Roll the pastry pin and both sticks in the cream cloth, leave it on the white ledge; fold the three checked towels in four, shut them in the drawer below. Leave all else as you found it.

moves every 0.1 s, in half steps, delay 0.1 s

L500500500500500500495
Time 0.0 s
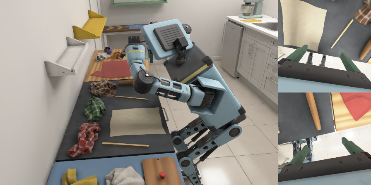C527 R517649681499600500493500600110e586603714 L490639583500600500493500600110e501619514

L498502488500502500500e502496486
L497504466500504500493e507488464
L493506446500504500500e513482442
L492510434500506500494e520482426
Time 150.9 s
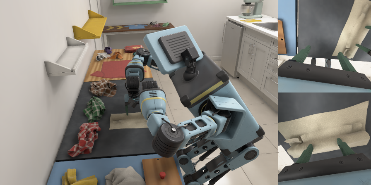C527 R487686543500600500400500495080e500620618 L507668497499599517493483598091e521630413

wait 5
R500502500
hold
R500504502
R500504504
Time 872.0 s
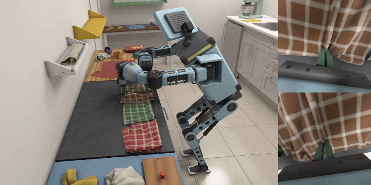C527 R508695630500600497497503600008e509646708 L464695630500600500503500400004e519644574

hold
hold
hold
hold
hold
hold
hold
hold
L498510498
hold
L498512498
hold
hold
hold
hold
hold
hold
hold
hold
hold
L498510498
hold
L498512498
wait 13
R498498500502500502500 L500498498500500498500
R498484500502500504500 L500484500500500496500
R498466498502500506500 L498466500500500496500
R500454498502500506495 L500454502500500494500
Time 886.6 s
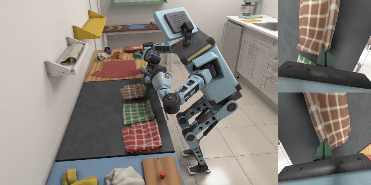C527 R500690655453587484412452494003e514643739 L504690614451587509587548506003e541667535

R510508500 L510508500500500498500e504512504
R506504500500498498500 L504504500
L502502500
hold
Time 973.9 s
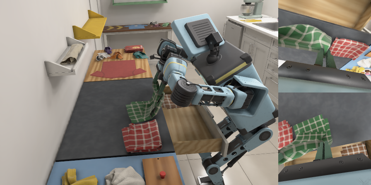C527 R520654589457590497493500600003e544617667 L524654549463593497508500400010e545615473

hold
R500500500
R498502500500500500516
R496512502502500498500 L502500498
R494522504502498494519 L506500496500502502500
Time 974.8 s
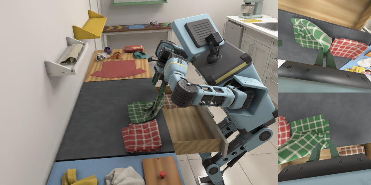C527 R517658589462592495480497598028e543620667 L525654548463593497507500400010e545615472

R476502493508470494500 L504502496500500498500
R476502493508470494504 L504500496500500498500
R474502493506468494500e498498496 L504500496500500498500
R474502493506468494504e496498492 L504500496500500498500
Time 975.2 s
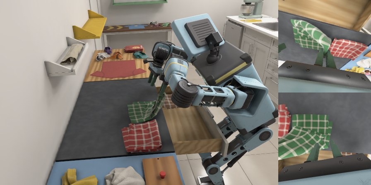C527 R512658588468594492458493590036e542621666 L526654547464593497507500400010e546615471

R474502493506470494500 L504500496
R474504491506470494500 L504500496500500498500e506488492
R474504487506468496500
R474506481504468496500 L502500498500500498500
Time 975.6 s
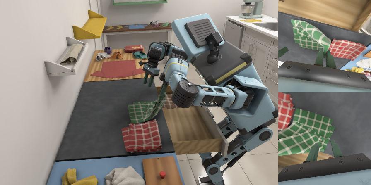C527 R506659586474596489437492577040e540622663 L527654546465594497507500400010e546614470

R473508473502468498500 L504502498
R471512463500468498503 L504502498502500498500
R471514457500468498500
R473518451502468498500 L502502498
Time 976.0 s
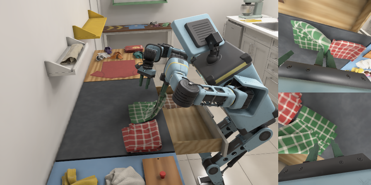C527 R500661579479597485420492559043e537624656 L528654546466594498507500400010e547614470

R471520443502468498500 L504504498500500498500
R471522441502468498500e481506444
R474522439502468500500 L502502498
R476522437500468500503 L502502498
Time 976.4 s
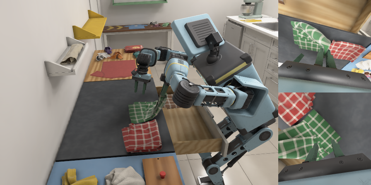C527 R493665567485597482407493537043e532626643 L528655546467595498507500400010e547614469

R480526439500468498500 L502502500500500498500
R481528442502470498500 L502502500
R483528444502468500500
R487528448500468498500 L502502498
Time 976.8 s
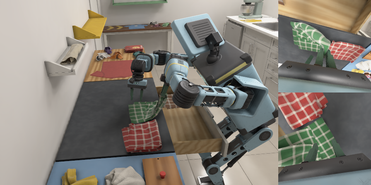C527 R488671553491598480401494513046e530630629 L529655545468595498507500400010e547615469

R491528454500472498500
R493532458500478498500 L500500500500500498500
R495542462500488496500
R497548464500496496500e503518456
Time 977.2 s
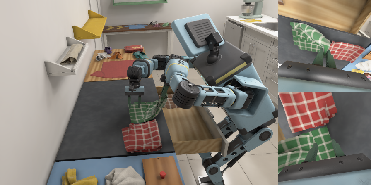C527 R486679542498598479400496493046e530635617 L529655545469595498507500400010e547615469

R499546470500498496500
R501536478500500496500
R500520490
R500506498
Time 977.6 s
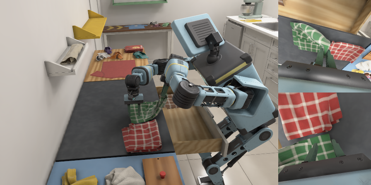C527 R486687537501598479400499493046e530638611 L529655545469595498507500400010e547615469

R500500500
hold
R500502500500500498504
R500512498
R500522496
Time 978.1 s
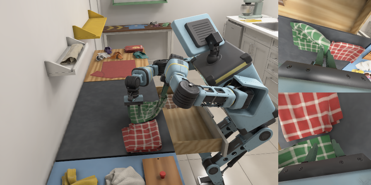C527 R486688537501598479400500493050e531639610 L529655545469595498507500400010e547615469

R500526494502500500500
R498524496
R500514496
R500504498500500500503
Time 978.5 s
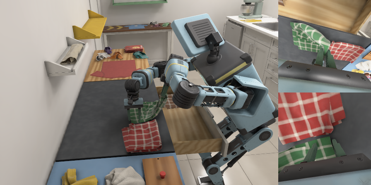C527 R486693536502598480400500493050e531641608 L529655545469595498507500400010e547615469

hold
hold
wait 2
R500502500
R500504500
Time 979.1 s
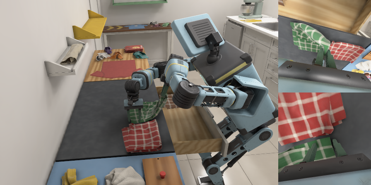C527 R486693536502598480400500493053e531641608 L529655545469595498507500400010e547615469

R500506500
R500508498
R500508498
R500508498
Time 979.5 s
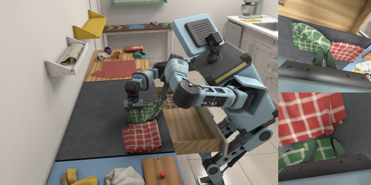C527 R486695536502598480400500493053e531642608 L529655545469595498507500400010e547615469

R500508498
hold
hold
hold
R502508500500502500494
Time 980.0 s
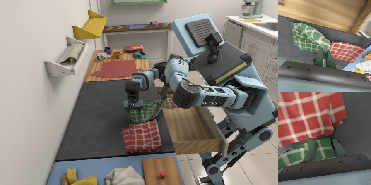C527 R486695535502598480400500493053e531642607 L529655545469595498507500400010e547615469

hold
R502508500500500500490
R502508500
R502508500500500500496
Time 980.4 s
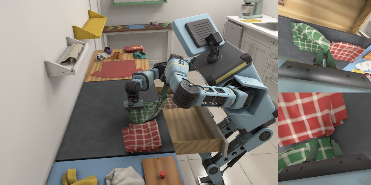C527 R486695535502598480400501493042e531642608 L529655545469595498507500400010e547615469

R504510500
R502508500500500502495
R504508500
R502510500500500500495
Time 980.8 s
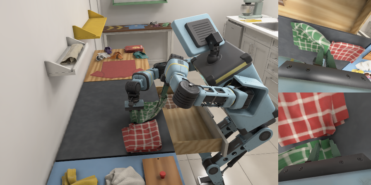C527 R487695535502598480400500493033e531642609 L529655545469595498507500400010e547615469

R502510500
R502508500500500500495
R504508500
R504510500500500500496
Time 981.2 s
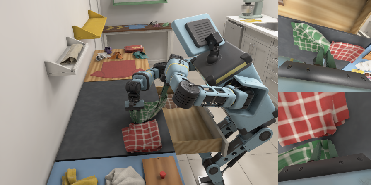C527 R488695535502598480400501493023e531642609 L529655545469595498507500400010e547615469

hold
R502508500500500500495
R504508502
R504510502500500500495
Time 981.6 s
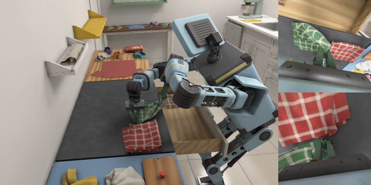C527 R488695535502598480400501493015e531642610 L529655545469595498507500400010e547615469

R504510500
R504510500500500500497
hold
R504508502
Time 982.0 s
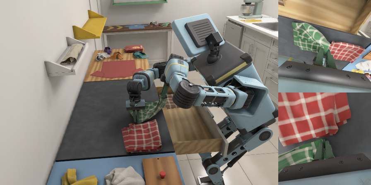C527 R489695535502598479400500493007e531642610 L529655545469595498507500400010e547615469

R506510502
hold
hold
hold
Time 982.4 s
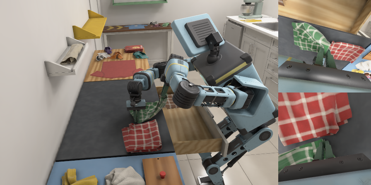C527 R489695536502598479400500493007e531642611 L529655545469595498507500400010e547615469

hold
R498496504500504498500 L498496500500502500500
R494482508500508498500 L498490500498504500500
R488466510500508498495 L498484500498504498500
R488454514500508498500 L500482502498506498500
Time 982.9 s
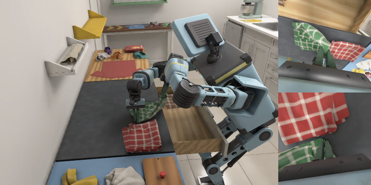C527 R488689537502598479400502498004e530641611 L529653545470595498504499400010e547614469

R488448518500508498500 L500480502498506498500
R485446522500508498500 L498478502498506500500
R485444524502508498500 L498478502498506500500e506480502
R489446526502508498500 L498478500498506498500e510472500
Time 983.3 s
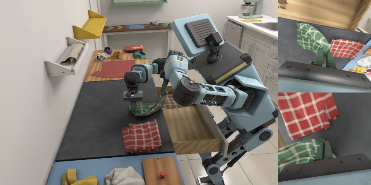C527 R485679542502598480400503503004e530635613 L528649546470595498499497400010e547611470

R493448526500512500500 L498480500498508498500e510474500
R495452530500516500500 L498482502496512498500e508478502
R497454536502520498500 L498482502494518500500
R499452542502522498500 L498480502494522500500
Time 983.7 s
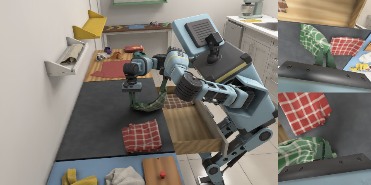C527 R484668548500598480401503515004e530629618 L528644546471596498490494401010e549606471

R499452548502522498500e503470542 L500480500494522498500
R501452554500522498500 L500482502494524498500
R501452558502522500500 L498482502494524498500
R502456562502524500500 L498482502494522498500
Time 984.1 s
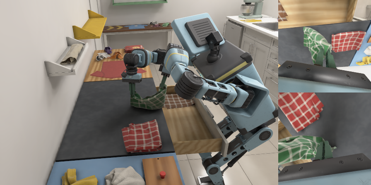C527 R484657560498598481405504531004e530623629 L528640546472596498472490405010e549605471

R502452564502524498500 L498482502494522500500
R504454566502522498500 L498482502492522500500
R504458566502522498500e513476548 L498482502492522498500
R504462564502524498500e515476546 L500484502494524498500
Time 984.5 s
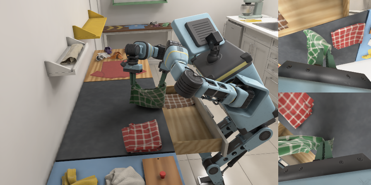C527 R485647575495598483412504547004e533619640 L527636547473596498456486412010e549603473

R506462562502524500500 L500484502494524498500
R509464558502522500500 L500484502494522498500
R509472554502522498500 L500488502494522498500e508482500
R511476548500524500500 L498490500494524500500e514472498
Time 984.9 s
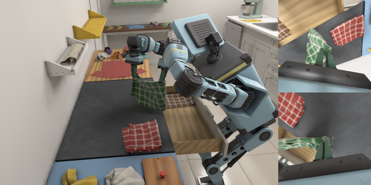C527 R487640588493599485422504562004e536615649 L527633547474597498440483422009e550602474

R517478546500526502500 L500488500492524500500e508482502
R525478547500528504500 L500488502492526500500e502494504
R533480549500530504500e533476555 L500490502494526498500
R541480551502530502500e539472557 L500490500494526498500
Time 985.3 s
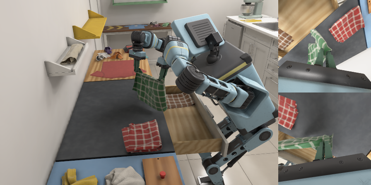C527 R492635598488598486436503577004e542612661 L527631548474597499426479436009e551599474

R549480551502528502500e539484557 L502490500492526498500
R553482551500528504500e539492557 L502490500492526498500
R555484551502530504500 L500492500492526498500
R557484551502532502500 L500492496490526500500
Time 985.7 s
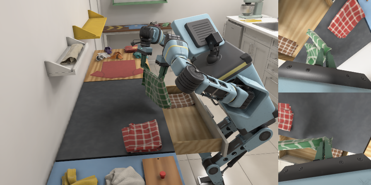C527 R504631608483598489454502589004e550610673 L527628549475597500414478455004e551599475

R557486547502530502500 L502492496490526500500
R553488547504530504500 L502492494490524498500
R547490545504532504500 L500494492488524498500
R541492543506534502500 L500496488488524498500e508488496
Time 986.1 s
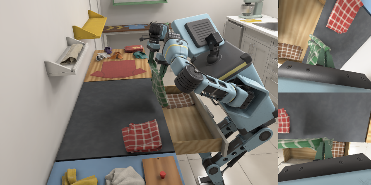C527 R518628616478597491476504597005e558610682 L527627550475597502405476479004e550600476

R533496539508534502500 L500496484488522498500e514478492
R523496533506532502500 L498496482488520500500e510484494
R511500526508522500500 L498498482490510500500
R501502522
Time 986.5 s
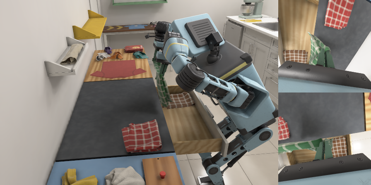C527 R523627619476597494491504599005e562609685 L528626551475597503403476494004e551597476

hold
L498502480492494500500
hold
hold
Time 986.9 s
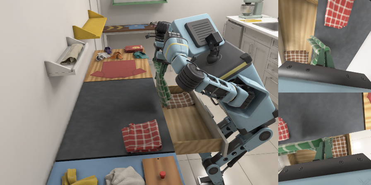C527 R523627619476597494491504600005e562609685 L528626551475597503403476495004e551598476

L497500478
hold
hold
L498500480
